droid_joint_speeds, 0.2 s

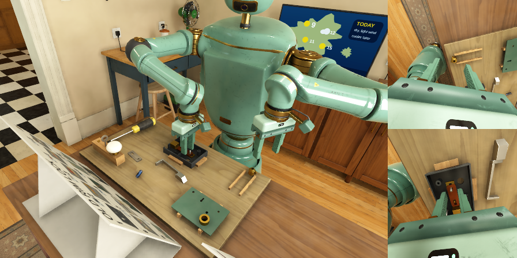R joints 106 7 -102 94 -115 93 -32, 443 29 44, 0 0 -100, 100 0 0, 26. L joints 101 67 -80 130 137 -120 -13, 382 275 127, 0 0 -100, 89 -45 0, 60. Torso joints 232. Base. Camera 938 426 551, -66 -50 -56, -62 78 4

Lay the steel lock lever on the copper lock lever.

[0.23, 0.04, 0.08, -0.04, 0.18, 0.20, -0.17, 0.73, 0.00, 0.00, 0.00, 0.00, 0.00, 0.00, 0.00, 0.46, 0.000, 0.000, 0.000, 0.00]
